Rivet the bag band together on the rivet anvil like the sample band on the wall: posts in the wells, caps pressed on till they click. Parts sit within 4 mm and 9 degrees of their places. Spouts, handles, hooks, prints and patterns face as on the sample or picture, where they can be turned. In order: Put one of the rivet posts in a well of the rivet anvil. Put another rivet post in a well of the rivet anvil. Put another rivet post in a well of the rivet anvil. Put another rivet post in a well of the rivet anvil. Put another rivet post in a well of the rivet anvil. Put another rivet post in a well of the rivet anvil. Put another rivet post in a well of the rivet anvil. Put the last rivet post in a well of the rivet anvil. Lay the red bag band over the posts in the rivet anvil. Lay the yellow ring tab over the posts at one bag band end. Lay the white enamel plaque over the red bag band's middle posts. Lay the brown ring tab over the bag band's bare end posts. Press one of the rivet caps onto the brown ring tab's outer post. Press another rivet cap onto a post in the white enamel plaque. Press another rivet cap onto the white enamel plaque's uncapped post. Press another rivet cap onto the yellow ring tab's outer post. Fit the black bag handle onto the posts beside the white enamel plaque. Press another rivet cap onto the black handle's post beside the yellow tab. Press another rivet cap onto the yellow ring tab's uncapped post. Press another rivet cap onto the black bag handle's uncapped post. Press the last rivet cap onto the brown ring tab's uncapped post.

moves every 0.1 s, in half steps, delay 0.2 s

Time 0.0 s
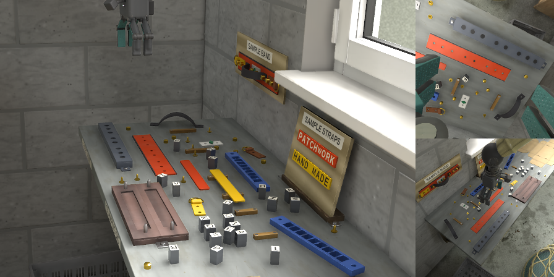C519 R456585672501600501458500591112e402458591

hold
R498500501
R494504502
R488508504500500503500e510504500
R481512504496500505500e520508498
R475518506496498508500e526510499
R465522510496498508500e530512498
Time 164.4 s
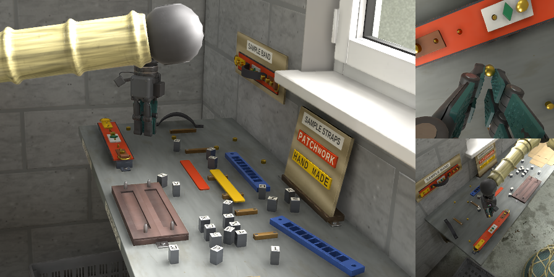C519 R463637670500600498538501593012e486554556

R452502494500534500500e499494508
R461506496500526500500e499496508
R473508497500516500500e501504504
R486504498e501504502
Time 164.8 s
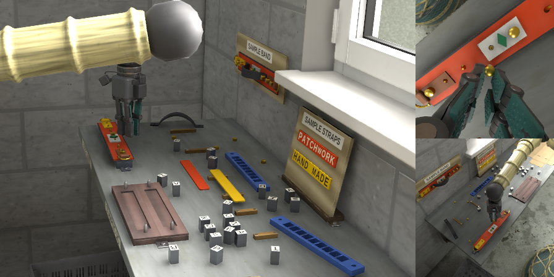C519 R452638668500600499561501579012e486553557

R496502501498502501500e500498503
Re500498503
R500498500
hold
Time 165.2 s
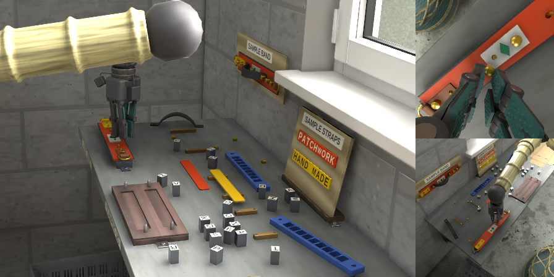C519 R450639668499600498565502576012e486553558

hold
R496502508503500500500
R489504515
R488506514
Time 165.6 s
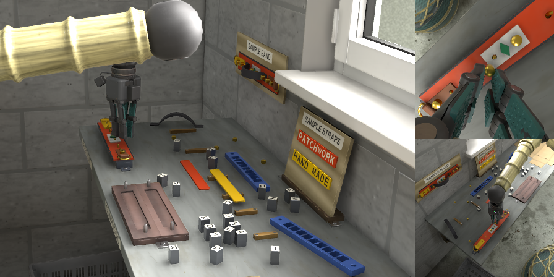C519 R449639668499600499565501576012e486553559

R491508511
R496508505
R498510501
R498512501e503516500
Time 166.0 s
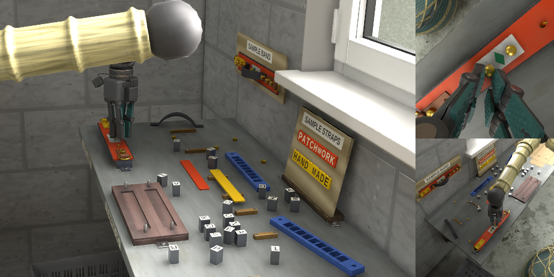C519 R448640671499600499565501576012e485553561

R498514501e503514500
R500510500
hold
hold
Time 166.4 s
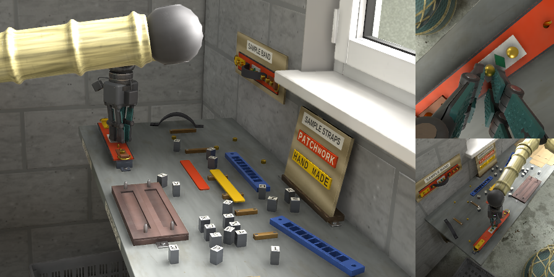C519 R448643671499600500565501576012e486555562

R500508500
R500514500499500498500
hold
R500514500
hold
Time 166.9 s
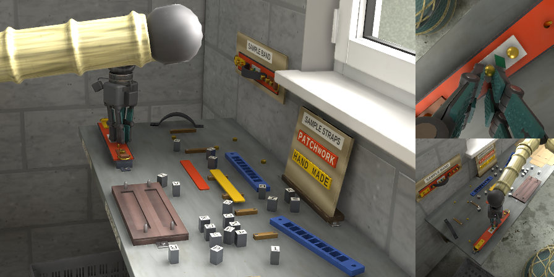C519 R448643671499600500565501576012e486555562

hold
R499506498
R499500498499500498510
R499500498500500500506
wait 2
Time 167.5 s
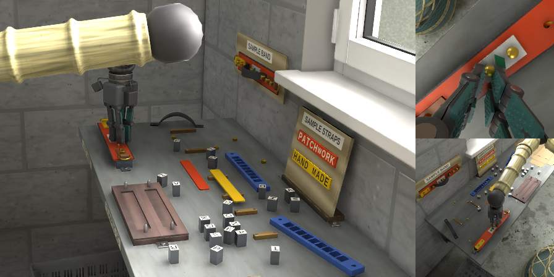C519 R448643671499600500565500576012e486555562

R500496500
R500484500e498498501
R500470507e498490501
R501470536496504498500e494482536
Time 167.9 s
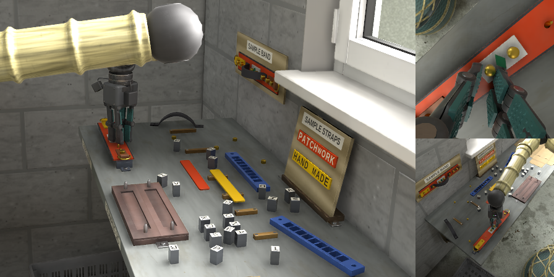C519 R448643671499600500565500576018e486555561

R501478568494508495503e486480578
R501490589491512491500e481486601
R504494597493514490500e473488612
R504496600493512490500e469494612
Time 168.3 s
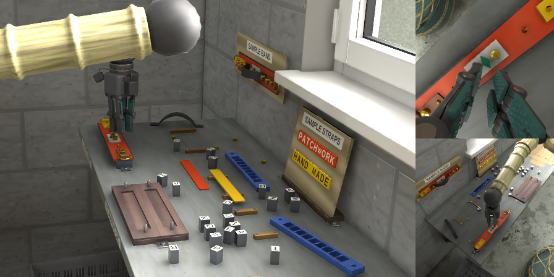C519 R448637680501600497568501573022e483551575

R502500601493512490500e465498610
R503506598491512491500e461504608
R503512588494512492500e461510598
R503520564495508493500e470514569
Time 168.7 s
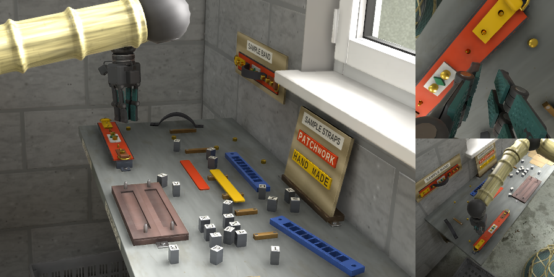C519 R449637702507599490575501566021e475551599

R502522538499504496500e483514541
R501514516500502497500
hold
hold
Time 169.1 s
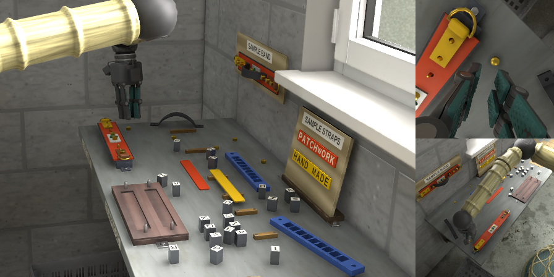C519 R449640713510599486578501563021e471553609

R504508499
R507516500
R506522501
R504522502
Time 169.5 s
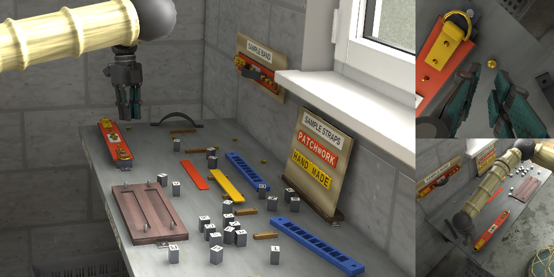C519 R450641714510599486578500562021e471554610

R503522500e503516498
R502524499e503518500
R499518498e501512502
R498508501
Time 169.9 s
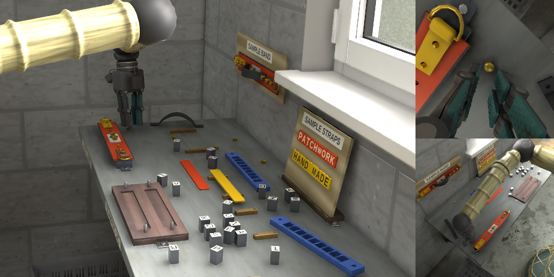C519 R451647714510599486578501562021e471557610

R500502500
hold
R500500500500500500478
hold
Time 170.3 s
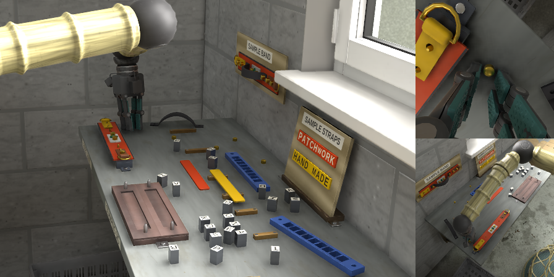C519 R451648714510599486578500562021e471558610

hold
hold
hold
hold
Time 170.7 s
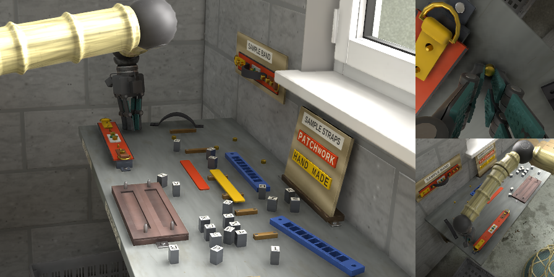C519 R451649714510599486578500562012e471558610

R497486500
R494470499
R482450495e498472494
R469440487e499466488
R453454472e501466484
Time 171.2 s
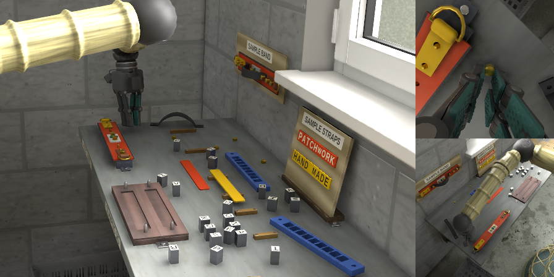C519 R449643714510599487578500562012e471554610

R443478460e505478482
R450498464e505492487
R470506477e504502492
R486506490
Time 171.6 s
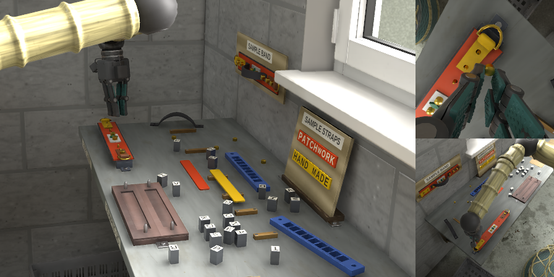C519 R439636708511599487578500562012e471549607

hold
hold
hold
R498504504
R493506507
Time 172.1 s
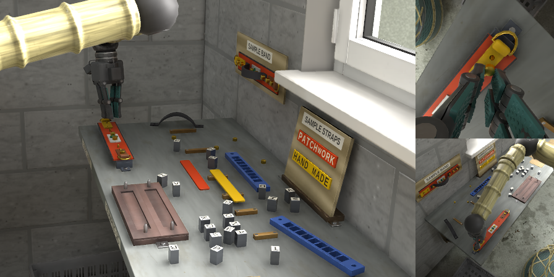C519 R437637706510599487578500562012e472549606

R493506507
R495506506
R498508504
R498510501
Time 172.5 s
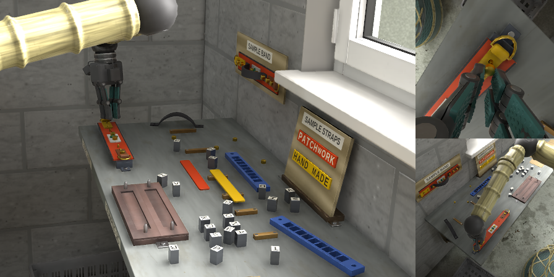C519 R436638707510599486578501562012e471549607

R500512500
R500514500
R500510500
hold
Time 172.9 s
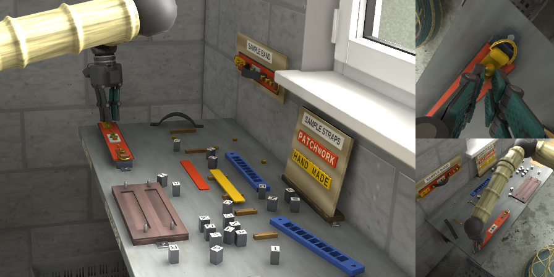C519 R436641707510599487578500562012e471551608

hold
R500508500
R499512498499500498500e501510502
R500514497
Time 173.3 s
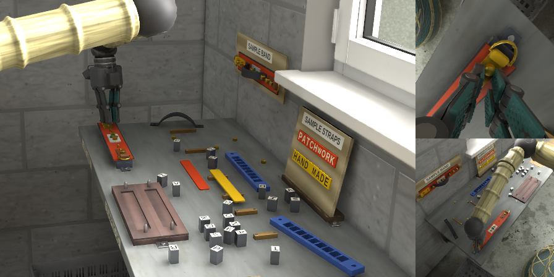C519 R436641707510599487578500562012e471551608

hold
hold
R500506500
R500500500500500500510
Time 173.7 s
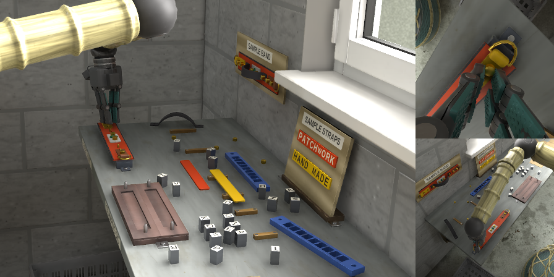C519 R436642707511599487578500562012e471552608

R500500500500500500506
hold
hold
R500494500
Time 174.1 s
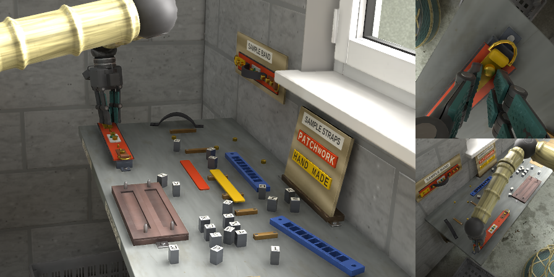C519 R436642707510599487578500562019e471551608

R500480500
R504466502500498500500e499486496
R522470514501486502500e503496493
R541486527503472505517e508512490
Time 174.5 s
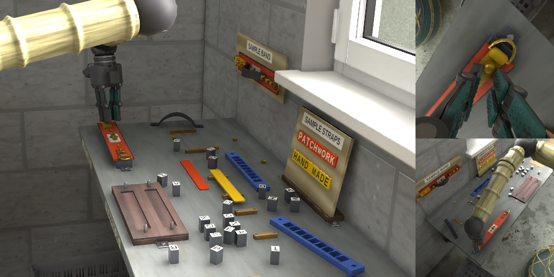C519 R436638707511599487578500563019e471549608

R553496534505464507500e507516493
R558498535506462505500e507516493
R558498535506462505500e507520495
R557500536505464507500e504522499
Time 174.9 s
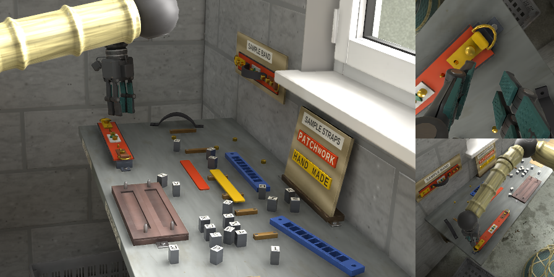C519 R445636713509599491563501577036e472551607

R558500535505464507500e504526502
R557498536505462507500e502526503
R558498535505462507500e500526510
R557500536505464507500e496520512
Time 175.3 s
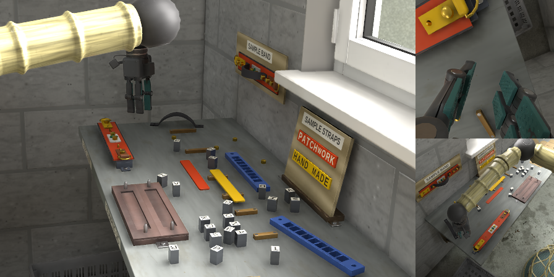C519 R458636721506600497539501592036e473556606

R556500534502464506500e493520517
R552498532502466506500e492524523
R541500527502474503500
R530500518501484502500
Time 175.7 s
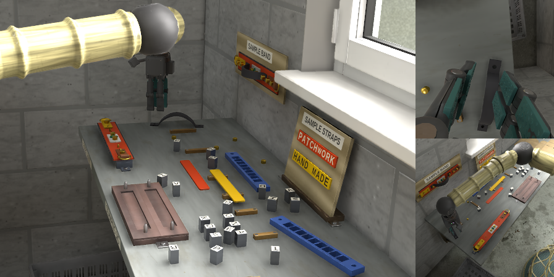C519 R470635728501600499513501599036e472561609

R514500510501492502500
hold
R500500500502500499500
hold
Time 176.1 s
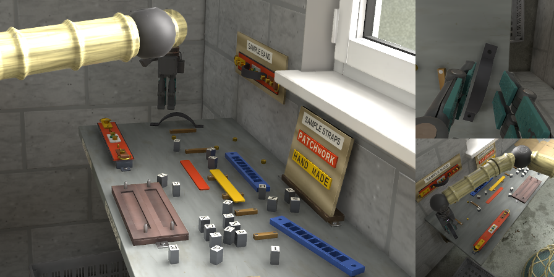C519 R476636731499600499502501600036e471564613

R503500500
R520506498
R538514495499502498500
R538520495e502518499
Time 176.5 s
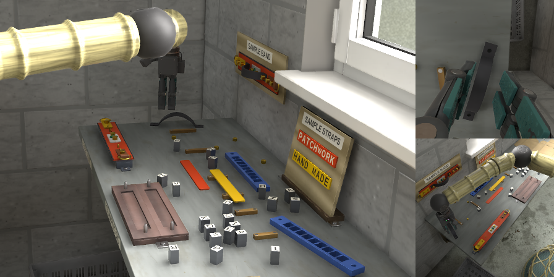C519 R477636731499600500502500600036e471564613

R528524498
R516524499
R506520501
R500514500
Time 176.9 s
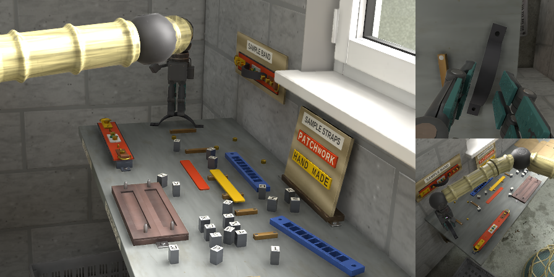C519 R484640730500600499503501600036e471567613

R500508500
hold
hold
R500498500500500500481
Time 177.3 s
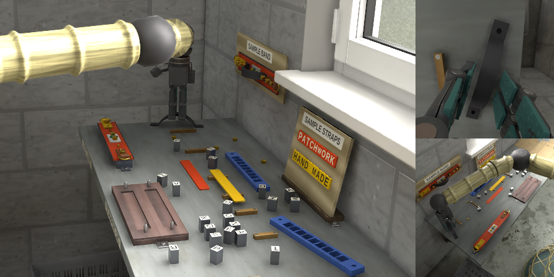C519 R484643730500600499503501600036e471568613

hold
R500500500
hold
hold
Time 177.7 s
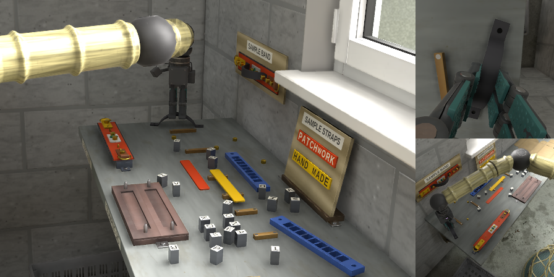C519 R484643730500600499503501600021e471568613

R499500498500500500495
hold
R500498500
hold
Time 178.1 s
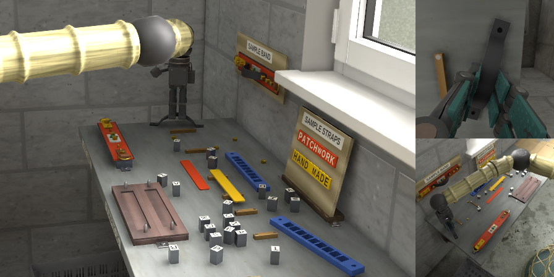C519 R484643730500600499503501600021e471568613

hold
hold
R499482498
R496464498500498500500e501482492
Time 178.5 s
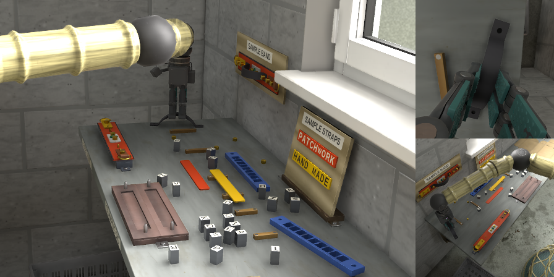C519 R484643730500600499503501600021e471568613

R493452493500486500500e505482489
R491452487500472500500
R485460479500466500500
R478470472500464500500
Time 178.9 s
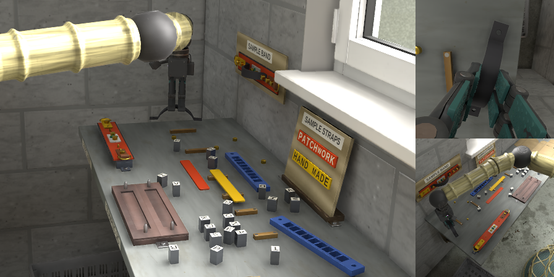C519 R483634729500600500492500600021e472564611

R474480467500462500500e516492464
R472488463498462501500
R471496462498462501500
R471496462500462503500
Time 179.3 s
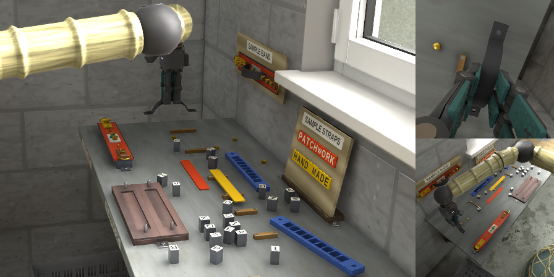C519 R478629723501600500468500595021e474561605

R470500460500462503500e515500465
R471500462498462501500e514502464
R471500462500464500500e513502466
R469498463500464500500e512496465
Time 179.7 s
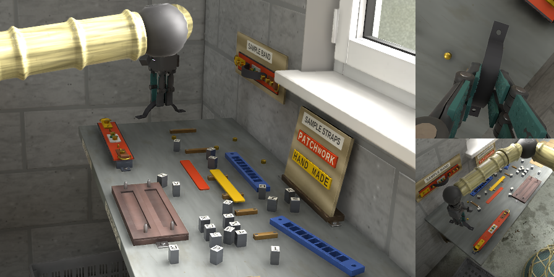C519 R471629714501600500440501580021e478560595

R470500460498462501500e512502468
R471500462498462501500
R471500462498462501500
R470500460500462500500
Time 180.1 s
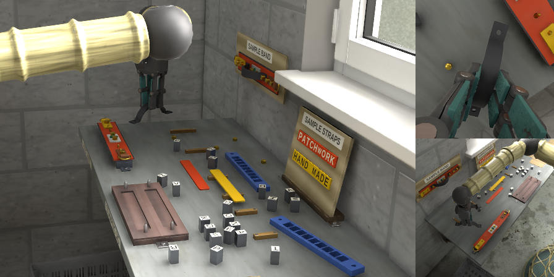C519 R465629706501600500422501563021e480559590

R470500460501462502500e510506466
R471498462500464503500e510510469
R471500462498464501500
R469500463500462500500
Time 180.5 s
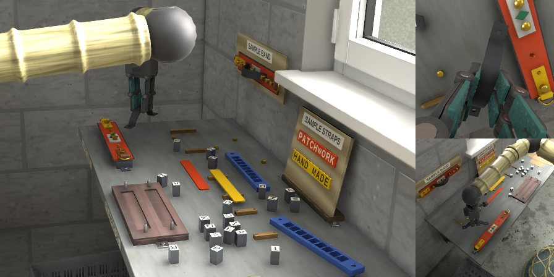C519 R459629698501600500407501538021e483559582

R471500462500462500500e507502471
R471500462498464501500e507504471
R471500462498464501500e504500475
R471498462498462501500e505500472
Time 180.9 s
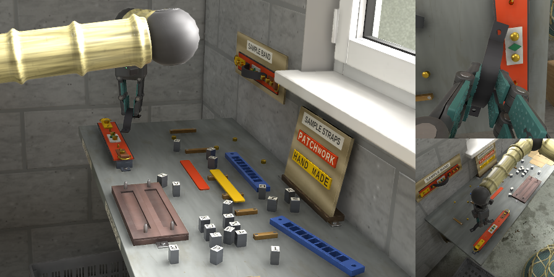C519 R452629689501600500401501511021e484559576

R471498462500462500500e505502472
R472500463500466500500e504502475
R477502470498474501500
R482502481498484501500
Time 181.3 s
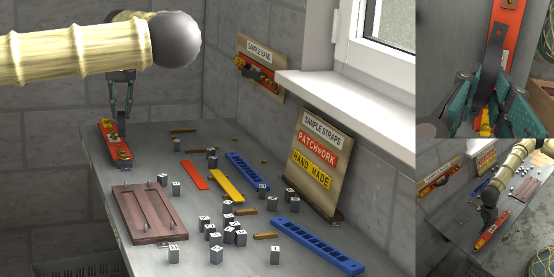C519 R446629681501600500401501483021e485559570

R490502490
R498500497500498500500
hold
hold
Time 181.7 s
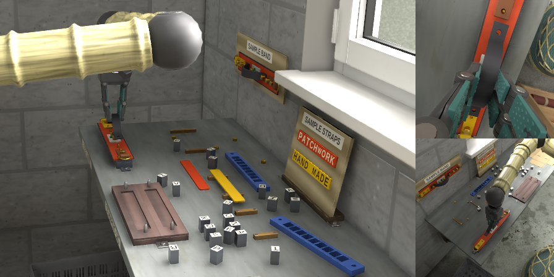C519 R443629677501600500404501473021e486559567

R498510501
R497520502501500502500
R496522505e503520500
R498518504
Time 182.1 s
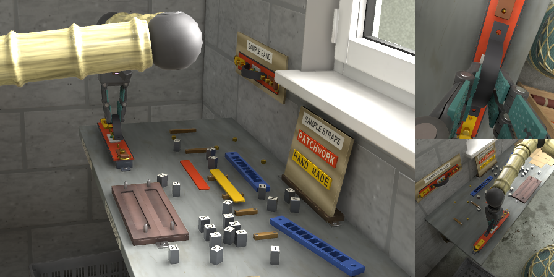C519 R443631678501600500404501472021e486560567

R498514501
R500510500
R500510500
R500510500
